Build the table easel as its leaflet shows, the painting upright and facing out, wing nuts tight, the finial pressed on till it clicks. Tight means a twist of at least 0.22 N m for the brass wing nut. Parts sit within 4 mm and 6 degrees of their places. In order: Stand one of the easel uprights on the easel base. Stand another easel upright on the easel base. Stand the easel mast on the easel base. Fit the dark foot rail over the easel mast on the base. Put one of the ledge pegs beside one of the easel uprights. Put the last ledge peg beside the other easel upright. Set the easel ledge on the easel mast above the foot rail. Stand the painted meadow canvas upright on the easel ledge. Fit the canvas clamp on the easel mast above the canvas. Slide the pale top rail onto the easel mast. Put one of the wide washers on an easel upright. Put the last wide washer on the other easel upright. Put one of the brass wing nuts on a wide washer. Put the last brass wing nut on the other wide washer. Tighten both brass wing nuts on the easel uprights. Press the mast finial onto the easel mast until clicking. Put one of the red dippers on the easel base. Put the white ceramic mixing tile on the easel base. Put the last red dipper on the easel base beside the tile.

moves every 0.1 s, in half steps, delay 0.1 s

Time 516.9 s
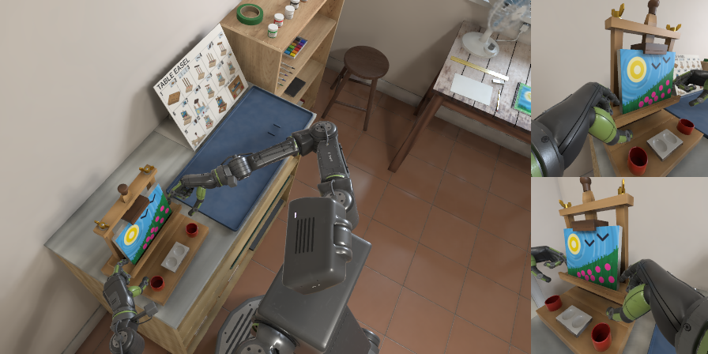C557 R456782399455564438411462525040t515509624i514584625m506543574r490540567l478539559e569753452 L429782344518565574575539447039t515490625i514416625m506456574r490459566l479461560e458743225

L508500501
R503498494
hold
R503498494 L506498501
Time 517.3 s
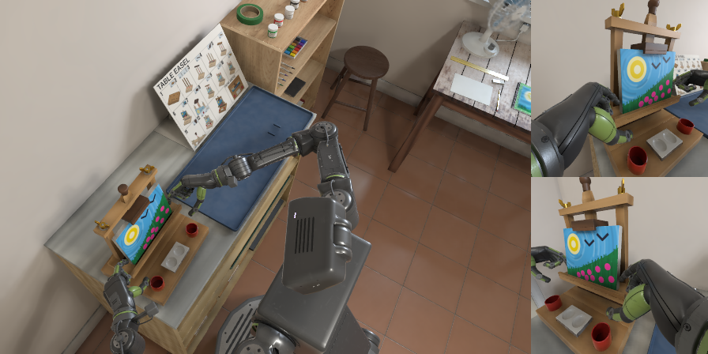C557 R456782399455564438411462525040t515509624i514584625m506543574r490540567l478539559e569753452 L430782344518565574575539447040t515491625i514416625m506456574r490459566l479461560e458743225

R506498497 L506498497i502499501
R508498503i502501501 L501498492
R510498513 L496498484i502499500
R513498521500500500500 L491498477i500500499
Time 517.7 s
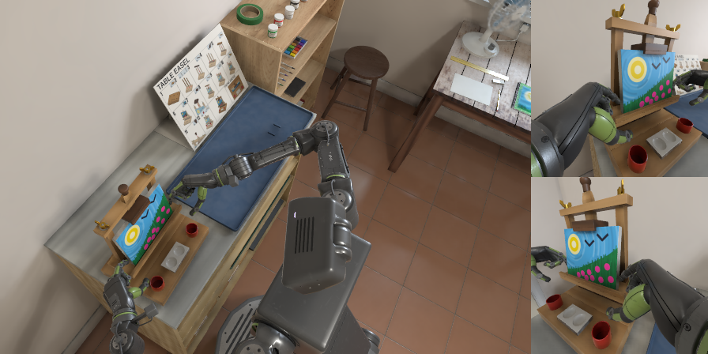C557 R457782400455564438411462525040t515509624i516585626m506543574r490540567l478539559e570751453 L429782342519565574575539447040t515491625i516415626m506456574r490459566l479461560e459743224

R516498528i499499499 L488498469
R519498536 L485498464i499500500
R518498532i499500500 L486498468
R515498524 L489498475
